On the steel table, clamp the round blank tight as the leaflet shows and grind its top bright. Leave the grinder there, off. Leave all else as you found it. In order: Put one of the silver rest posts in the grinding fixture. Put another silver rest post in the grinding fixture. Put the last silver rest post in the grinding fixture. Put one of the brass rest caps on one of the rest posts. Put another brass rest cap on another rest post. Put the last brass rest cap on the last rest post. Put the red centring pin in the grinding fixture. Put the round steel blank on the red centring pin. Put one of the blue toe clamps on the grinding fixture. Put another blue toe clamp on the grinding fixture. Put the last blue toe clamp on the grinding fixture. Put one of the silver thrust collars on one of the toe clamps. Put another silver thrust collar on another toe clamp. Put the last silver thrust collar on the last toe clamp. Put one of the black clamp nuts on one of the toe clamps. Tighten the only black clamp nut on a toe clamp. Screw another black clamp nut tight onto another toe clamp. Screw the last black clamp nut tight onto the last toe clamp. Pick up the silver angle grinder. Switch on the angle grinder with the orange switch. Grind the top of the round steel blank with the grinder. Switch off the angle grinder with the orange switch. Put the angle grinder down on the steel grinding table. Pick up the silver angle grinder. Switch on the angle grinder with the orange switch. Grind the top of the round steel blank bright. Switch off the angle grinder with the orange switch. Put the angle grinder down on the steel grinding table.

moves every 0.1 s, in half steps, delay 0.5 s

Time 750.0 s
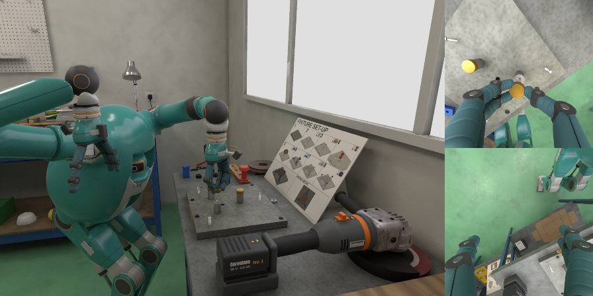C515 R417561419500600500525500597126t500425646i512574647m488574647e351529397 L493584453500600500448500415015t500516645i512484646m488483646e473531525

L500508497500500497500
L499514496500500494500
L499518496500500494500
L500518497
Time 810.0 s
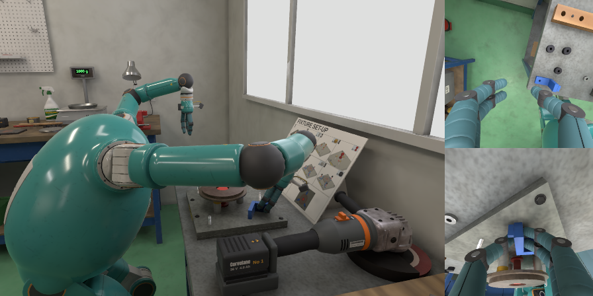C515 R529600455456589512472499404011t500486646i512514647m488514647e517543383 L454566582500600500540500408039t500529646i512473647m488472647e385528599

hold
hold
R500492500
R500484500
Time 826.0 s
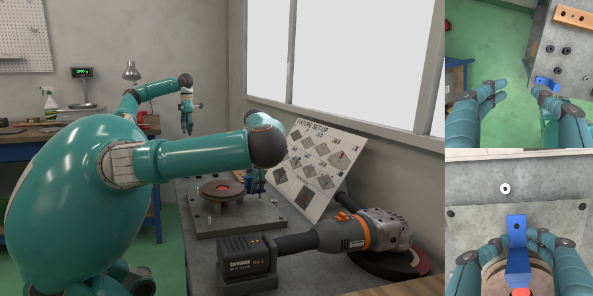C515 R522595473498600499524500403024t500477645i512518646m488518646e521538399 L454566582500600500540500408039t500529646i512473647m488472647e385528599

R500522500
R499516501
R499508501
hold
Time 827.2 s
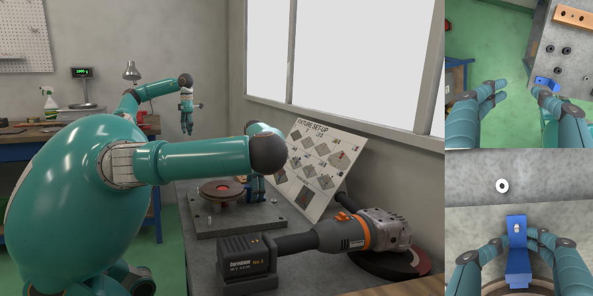C515 R522602473498600500524500403024t500477645i512518646m488519646e522541399 L454566582500600500540500408039t500529646i512473647m488472647e385528599

Rt500496501i500504501m500504501
R500502497t500496501m500504501
R500492497t500496501i500504501
R499472499i500504501m500503501
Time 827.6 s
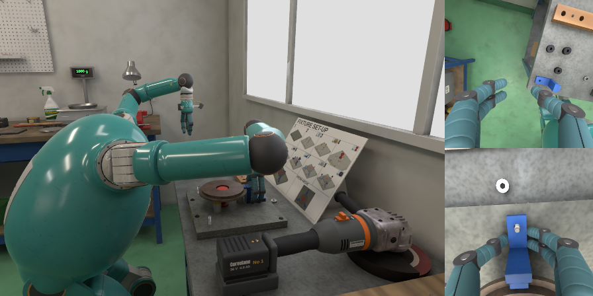C515 R522603473498600500524500403029t500474644i512521646m488521646e522541399 L454566582500600500540500408039t500529646i512473647m488472647e385528599

R500446500t500501500i500503500m500503500e494468500
R493430507500496500500t500502500m500502500
R484422518500490500500i500501500
R471416533499480501500i500501500m500501500
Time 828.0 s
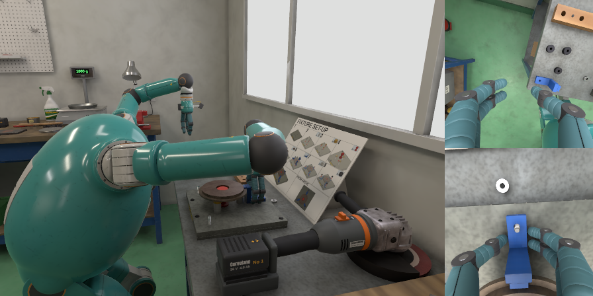C515 R522602473498600499524500403035t500472645i512523646m488524646e522541399 L454566582500600500540500408039t500529646i512473647m488472647e385528599

R458412548499470501500
R442422564500462500500
R432442576500456500500t500500501
R426466584499452499500e492476599
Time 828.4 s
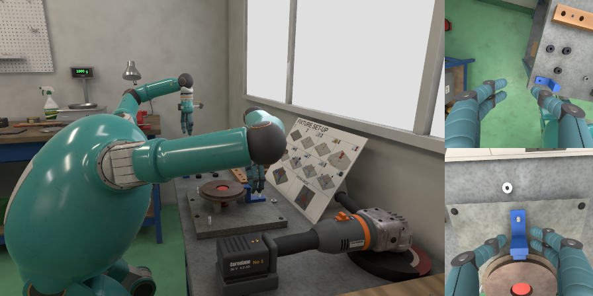C515 R521588475499600500527500404038t500472645i512527646m488527647e521534401 L454566582500600500540500408039t500529646i512473647m488472647e385528599

R418486591500450500500e486482604
R414498595500448500500e480492607
R414502595501446499500e472496610
R414502595501448499500e462496608
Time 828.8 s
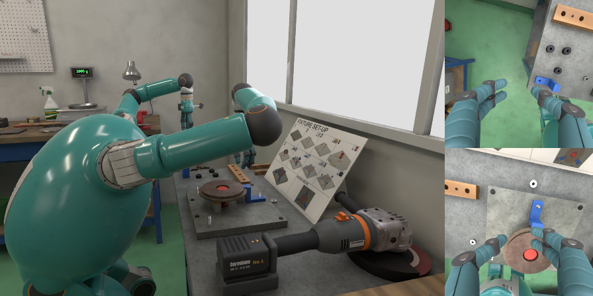C515 R509572488499600499553500415038t500472645i512527646m488527647e521527416 L454566582500600500540500408039t500529646i512473647m488472647e385528599

R414500595501448501500
R414500595501448501500
R415502594503448500500
R421512588501452499500
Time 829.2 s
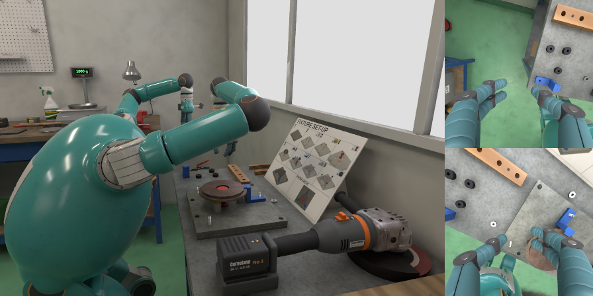C515 R491570508500600498581499442038t500472646i512527646m488527647e516524440 L454566582500600500540500408039t500529646i512473647m488472647e385528599

R432528576500456500500
R445546564501462501500
R458566548503468500500
R466578540503472500500
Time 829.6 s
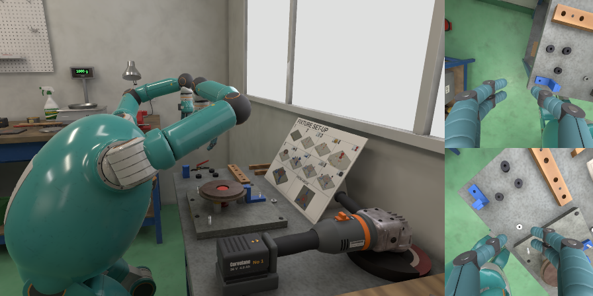C515 R474570526500600499596500473038t500472646i512527646m488527647e507524458 L454566582500600500540500408039t500529646i512473647m488472647e385528599

R469578537503474500500
R474564530500480500500
R481542521500486500500
R491522511501492499500
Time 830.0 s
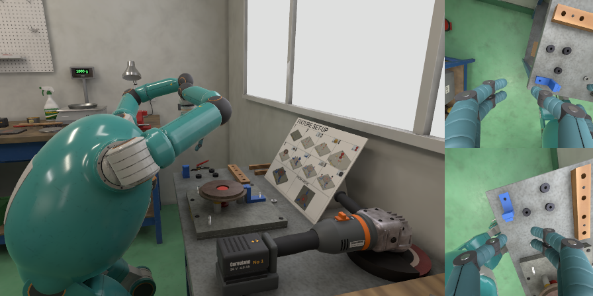C515 R459580543500600499600500508038t500472646i512527646m488527647e492530478 L454566582500600500540500408039t500529646i512473647m488472647e385528599

R497510503
R500504500
R500502500
hold
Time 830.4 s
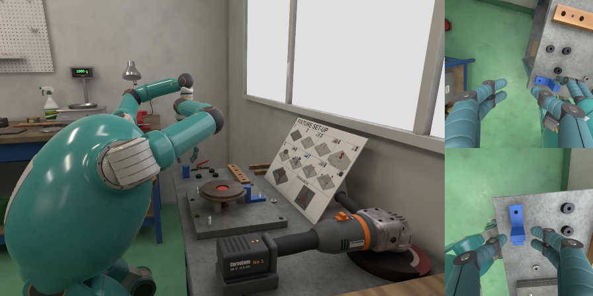C515 R453592549500600499598500522038t500472646i512527646m488527647e487537483 L454566582500600500540500408039t500529646i512473647m488472647e385528599

hold
R500504503
R498510504500498503500
R497528506
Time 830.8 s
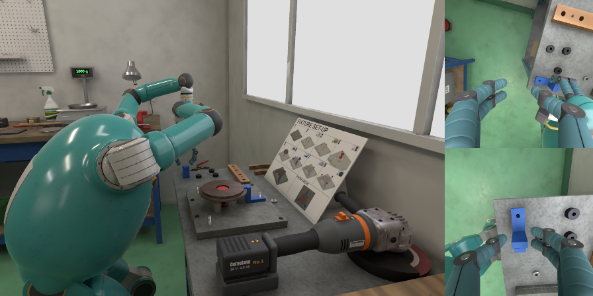C515 R452595550500600500597500525038t500472646i512527646m488527647e486539484 L454566582500600500540500408039t500529646i512473647m488472647e385528599

R498544504
R500552503
R501550501
R501540499
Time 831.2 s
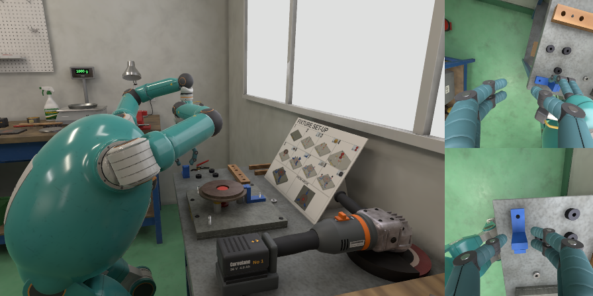C515 R452596551500600500597500525038t500472646i512527646m488527647e486540484 L454566582500600500540500408039t500529646i512473647m488472647e385528599

R500524500
R500510500
Rt500499500
Rt500505500i500495500m500495500
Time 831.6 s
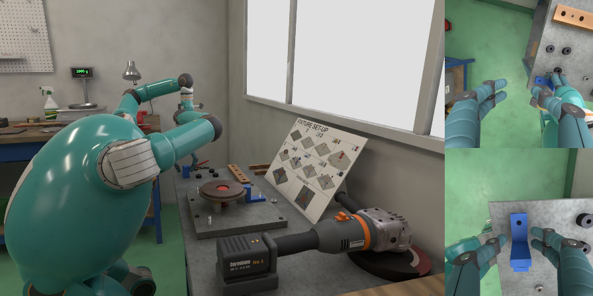C515 R452606551499600500597501525038t500472646i512527646m488527647e486545485 L454566582500600500540500408039t500529646i512473647m488472647e385528599

hold
hold
R501506501500500497500t500505500i500501500m500495500
Rt500505500i500501500m500499500
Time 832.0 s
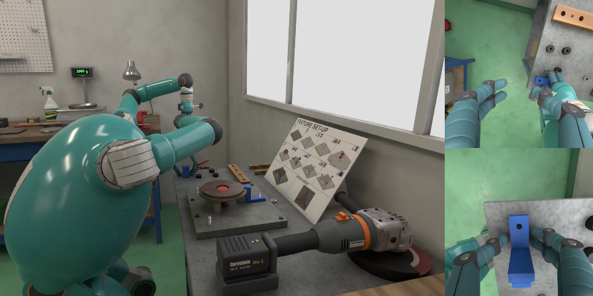C515 R452608551499600500597501525038t500472645i512527646m488527647e486547485 L454566582500600500540500408039t500529646i512473647m488472647e385528599

Rt500505500
Rt500505500m500501500
Rt500505500
Rt500505500
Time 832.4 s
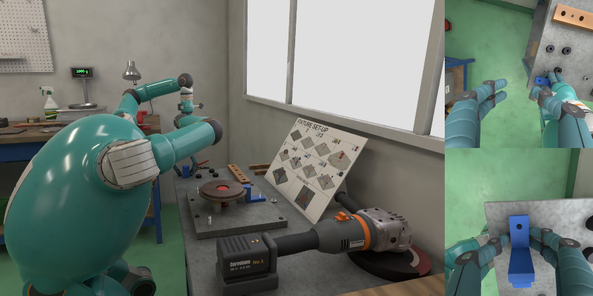C515 R452608551498600500597501525032t500475646i512524647m488524647e486547485 L454566582500600500540500408039t500529646i512473647m488472647e385528599

Rt500501500m500499500
R506508500t500510496i500492498m500491497
Rt500519492i500485496m500484495
Rt500526488i500480493m500479492
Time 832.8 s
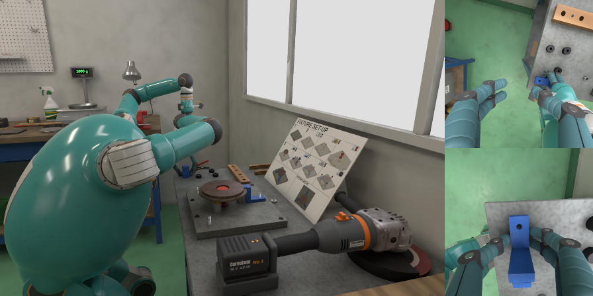C515 R451608551499600500597501525029t500478646i512525647m488524647e486547485 L454566582500600500540500408039t500529646i512473647m488472647e385528599

Rt500524489i500482494m500481493
Rt500524489m500481493
hold
hold
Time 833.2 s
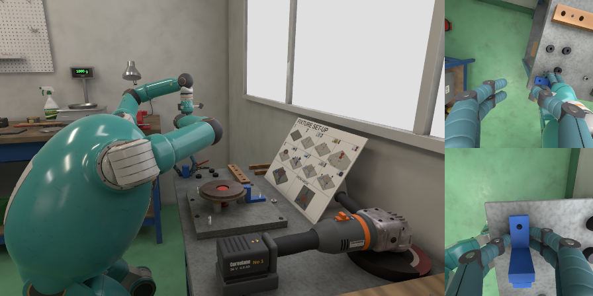C515 R451609551499600500597501526025t500480645i512523646m488522646e486547485 L454566582500600500540500408039t500529646i512473647m488472647e385528599

hold
R504498502
R504488499
R504466493500498500500
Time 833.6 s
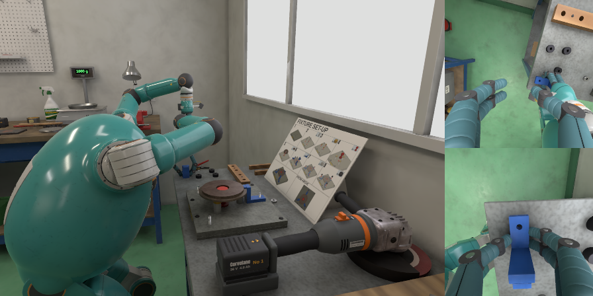C515 R451609551499600500597501525024t500481645i512522646m488522646e486547485 L454566582500600500540500408039t500529646i512473647m488472647e385528599

R506446483500496500500
R511430465500490500500
R518426447500486500500
R527442427499482501500
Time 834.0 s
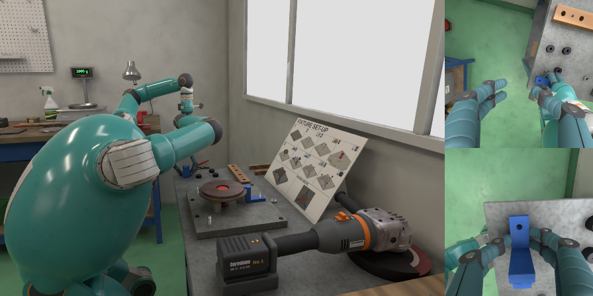C515 R452608551499600500597501525024t500481645i512522646m488522646e486546485 L454566582500600499540500408039t500529646i512473647m488472647e385528599

R532464412497480500500
R537482402497478500500
R538492398499476501500e567498420
R540498394499476501500e563500413
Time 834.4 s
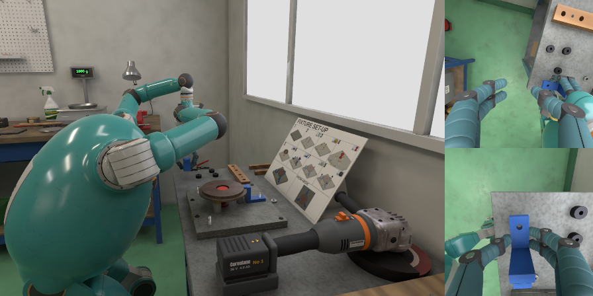C515 R455595544499600501595500532024t500481645i512522646m488522646e493539479 L454566582500600499540499408039t500529646i512473647m488472647e385528599

R540500394499476501500e558504410
R538502395496478501500e548510411
R537504399496478501500e542512408
R533510410499478501500e533510410
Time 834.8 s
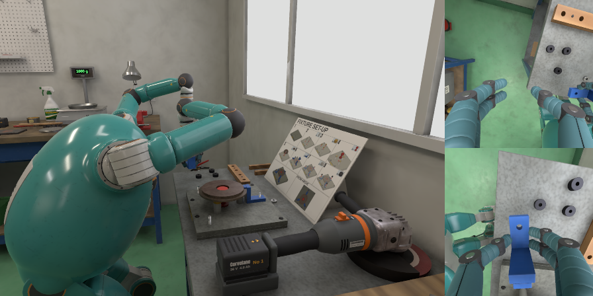C515 R461590526500600500589500545024t500481645i512522646m488522646e504537468 L454566582500600499540499408039t500529646i512473647m488472647e385528599

R529514423499482501500
R520512445497488500500
R512506466497492500500
R505504485
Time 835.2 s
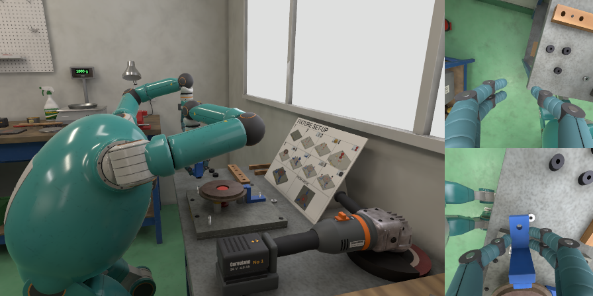C515 R470590503499600500580501560024t500481645i512522646m488522646e517538448 L454566582500600499540499408039t500529646i512473647m488472647e385528599

hold
R500500500
hold
hold
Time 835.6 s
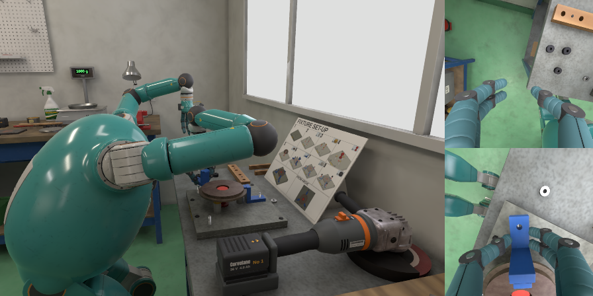C515 R476593488499600500572501569024t500481645i512522646m488522646e523541430 L454566582500600499540499408039t500529646i512473647m488472647e385528599

hold
R501500499500500497500
R502500496499500496500
R502500493499500496500
